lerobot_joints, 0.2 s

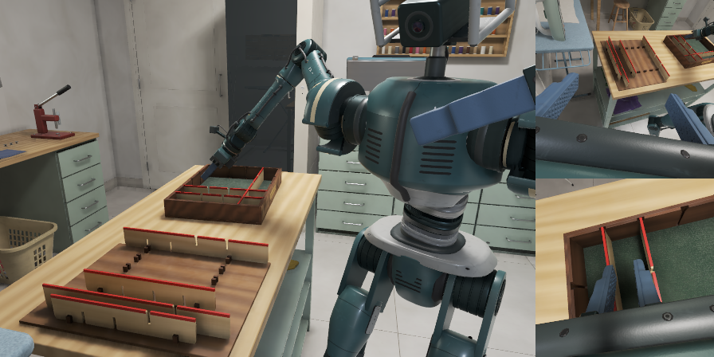R joints 52 140 -110 111 12 -9 -73, 72 -707 120, 36 -56 -75, -84 -54 -1, 24. L joints 86 47 -42 75 -53 93 -43, 504 204 472, 6 -89 -46, -100 -7 0, 110. Torso joints 416. Base. Camera 837 310 523, -69 -65 -31, -69 72 0
{"right_j1.pos": 52.4, "right_j2.pos": 140.0, "right_j3.pos": -110.5, "right_j4.pos": 111.1, "right_j5.pos": 12.2, "right_j6.pos": -9.0, "right_j7.pos": -72.7, "right_grip.pos": 21, "left_j1.pos": 86.0, "left_j2.pos": 46.9, "left_j3.pos": -41.8, "left_j4.pos": 74.8, "left_j5.pos": -53.4, "left_j6.pos": 92.5, "left_j7.pos": -42.6, "left_grip.pos": 100, "t1.pos": 415.6, "forward.pos": 0.0, "left.pos": 0.0, "turn_left.pos": 0.0}

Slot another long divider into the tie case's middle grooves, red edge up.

{"right_j1.pos": 47.3, "right_j2.pos": 137.9, "right_j3.pos": -102.4, "right_j4.pos": 118.1, "right_j5.pos": 18.2, "right_j6.pos": -17.5, "right_j7.pos": -72.5, "right_grip.pos": 21, "left_j1.pos": 86.3, "left_j2.pos": 46.8, "left_j3.pos": -41.8, "left_j4.pos": 74.6, "left_j5.pos": -53.4, "left_j6.pos": 92.7, "left_j7.pos": -42.5, "left_grip.pos": 100, "t1.pos": 414.1, "forward.pos": 0.0, "left.pos": 0.0, "turn_left.pos": 0.0}
